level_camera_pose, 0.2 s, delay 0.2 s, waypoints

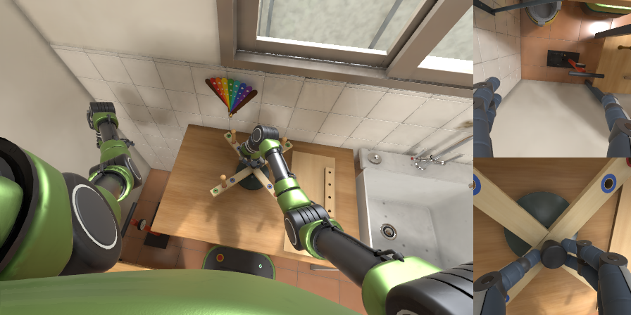R 78 882 432, 19 98 -3, 97 -19 -12, 25, tips 0 -22 145, 12 20 146, -12 21 146. L -504 844 446, 0 100 0, -19 0 -98, 126, tips 0 75 145, 12 -74 147, -12 -74 147. Camera 1002, 0 88 47, 100 0 0
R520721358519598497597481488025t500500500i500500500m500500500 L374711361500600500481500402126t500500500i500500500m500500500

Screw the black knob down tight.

R520721358515598488575481437012t500510497i500493498m500493498 L374711361500600500482500402126
